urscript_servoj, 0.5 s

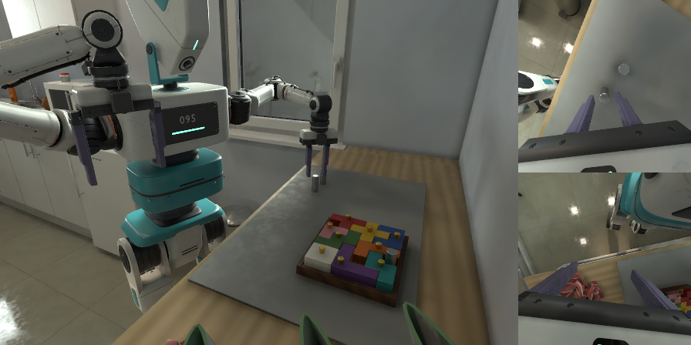R joints 130 55 -85 123 -49 107 -105, 285 -215 304, 0 0 -100, 0 100 0, 128. L joints 79 117 -81 131 94 -86 -19, 225 471 85, 0 -1 -100, 54 84 -1, 48. Torso joints 392. Base. Camera 908 -395 537, -70 60 -38, 65 76 -1
servoj([2.2662, 0.9650, -1.4898, 2.1437, -0.8570, 1.8695, -1.8326]) # right
rq_move(0) # right
servoj([1.3743, 2.0383, -1.4101, 2.2808, 1.6340, -1.5035, -0.3281]) # left
rq_move(159) # left
set_torso([0.392])
set_base([0.000, 0.000, 0.0000])

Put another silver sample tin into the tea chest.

servoj([1.3505, 2.0371, -1.4599, 2.2842, 1.5941, -1.4400, -0.3249]) # left
set_base([0.000, 0.000, -0.0003])
